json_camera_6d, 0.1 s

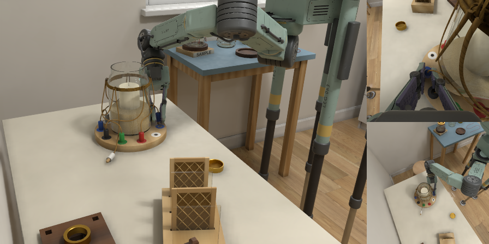R -73 -18 1109, 11 95 -30, -99 6 -15, 12. Base. Camera 522, 2 -90 -44
{"arm": {"position": [-0.073, -0.018, 1.109], "rotation": [0.120, -0.314, -0.942, -0.987, 0.063, -0.146], "gripper": 0.012}, "base": [0.000, 0.000, 0.000]}

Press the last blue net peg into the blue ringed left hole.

{"arm": {"position": [-0.069, -0.016, 1.111], "rotation": [0.115, -0.308, -0.945, -0.987, 0.073, -0.144], "gripper": 0.007}, "base": [0.000, 0.000, 0.000]}
